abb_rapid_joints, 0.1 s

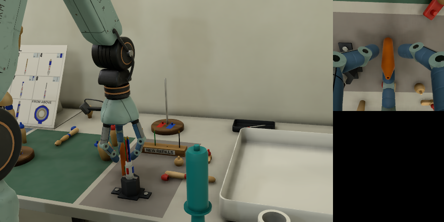R joints -5 8 130 -2 31 18, 329 30 819, 0 0 -100, 98 -21 0, 30, tips 0 -23 147, 20 11 147, -20 12 147. Torso joints 160. Base. Camera -256 -511 1202, 78 54 -33, 56 -83 -4
MoveAbsJ [-4.9,7.7,130.3,-1.9,30.6,18.4], vmax, fine, tool0;
g_MoveTo 29.6;
Set_thumb [0.0,-22.7,146.8];
Set_index [19.8,11.3,146.6];
Set_middle [-19.7,11.7,146.6];
Set_torso [160.2];
Set_base [0.0,0.0,0.0];

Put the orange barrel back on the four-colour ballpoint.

MoveAbsJ [-4.8,10.1,130.9,-2.0,27.4,18.6], vmax, fine, tool0;
g_MoveTo 19.6;
Set_thumb [0.0,-16.7,146.8];
Set_index [15.8,9.3,146.6];
Set_middle [-15.7,8.7,146.6];
Set_base [-0.1,0.1,0.0];
